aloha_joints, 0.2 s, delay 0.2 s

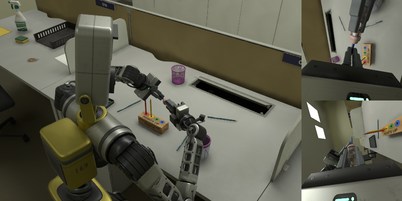R joints 20 16 -23 114 -92 54 42, 422 32 250, 20 98 0, 3 -1 -100, 21. L joints 72 38 -60 133 -128 102 -23, 429 98 257, 63 -13 -76, -75 16 -64, 5. Torso joints 364. Base. Camera -295 -743 1053, 50 63 -59, 77 -64 -4
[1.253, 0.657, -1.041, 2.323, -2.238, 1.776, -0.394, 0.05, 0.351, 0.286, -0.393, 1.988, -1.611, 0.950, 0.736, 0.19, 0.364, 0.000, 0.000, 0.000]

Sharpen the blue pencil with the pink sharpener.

[1.254, 0.658, -1.040, 2.325, -2.234, 1.776, -0.397, 0.00, 0.353, 0.299, -0.404, 1.997, -1.612, 0.928, -0.210, 0.11, 0.364, 0.000, 0.000, 0.000]
